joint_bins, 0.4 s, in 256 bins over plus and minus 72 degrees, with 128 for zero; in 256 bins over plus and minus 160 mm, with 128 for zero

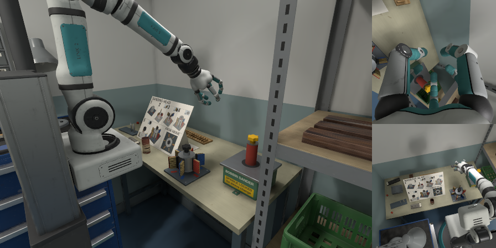R joints 4 -8 130 -1 14 69, 582 -41 345, 68 -6 -73, 20 -95 25, 55, tips 0 -36 147, 34 -11 146, 21 29 146, -21 28 146, -34 -11 147. Torso joints 694. Base. Camera -109 -643 526, 62 71 -33, 75 -66 -2

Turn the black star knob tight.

128 122 127 123 119 133 91 128 128 128 128 128 128 128 128 128 128 128 128 128 128 128 128 128 128 128
